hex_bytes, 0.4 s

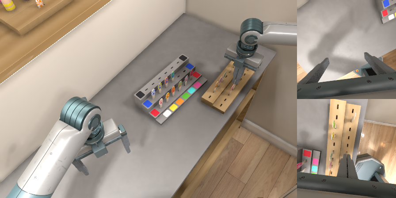R 294 870 672, 0 100 0, 77 0 -63, 1. L -189 739 293, 0 100 0, 88 0 48, 128. Base. Camera 952, -7 82 57, 100 8 0

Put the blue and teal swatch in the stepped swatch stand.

7AF75A4537F7800800FFF800800800800800800000800800800
